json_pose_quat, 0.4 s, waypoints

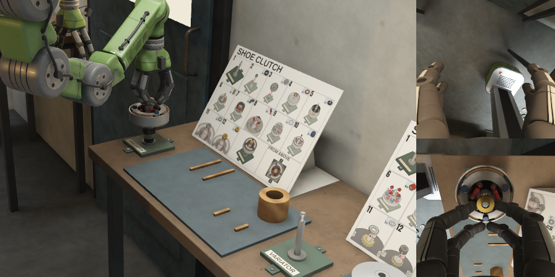R 499 24 151, 2 -1 -100, 100 3 2, 27, tips 18 -21 146, 18 22 147, -18 8 142, -18 -8 142. L 441 438 168, 0 0 -100, 34 -94 0, 126, tips 18 74 147, 18 -74 147, -18 -74 147, -18 74 147. Base. Camera -272 -1279 762, 54 73 -43, 82 -57 5
{"right": {"position": [0.499, 0.024, 0.151], "rotation": [0.011, 0.697, 0.717, 0.002], "gripper": 0.027, "thumb": [0.018, -0.021, 0.146], "index": [0.018, 0.022, 0.147], "middle": [-0.018, 0.008, 0.142], "ring": [-0.018, -0.008, 0.142]}, "left": {"position": [0.441, 0.438, 0.168], "rotation": [0.002, -0.985, -0.171, 0.001], "gripper": 0.126, "thumb": [0.018, 0.074, 0.147], "index": [0.018, -0.074, 0.147], "middle": [-0.018, -0.074, 0.147], "ring": [-0.018, 0.074, 0.147]}, "base": [0.000, 0.000, 0.000]}

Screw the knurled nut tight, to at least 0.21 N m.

{"right": {"position": [0.514, 0.032, 0.150], "rotation": [0.003, 0.316, 0.949, 0.007], "gripper": 0.034, "thumb": [0.018, -0.025, 0.146], "index": [0.018, 0.025, 0.147], "middle": [-0.018, 0.023, 0.146], "ring": [-0.018, -0.023, 0.146]}, "left": {"position": [0.442, 0.438, 0.168]}, "base": [0.000, 0.000, 0.001]}
